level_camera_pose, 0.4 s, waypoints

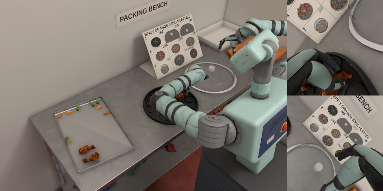R 449 783 1253, 0 100 0, -65 0 76, 81, tips 13 -10 103, 18 89 104, 3 90 105. L 221 996 1156, 6 100 -7, 59 -9 -80, 20, tips 12 -23 104, 18 -55 105, 3 -57 105. Base. Camera 1024, -1 66 75, 100 1 0
R612696563500600500435500576081t500500500i500500500m500500500 L555749539506600493559491420020t500500500i500500500m500500500 B500500500

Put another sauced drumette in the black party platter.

L544738530505600493557491419029t501505500i500495500m500497500
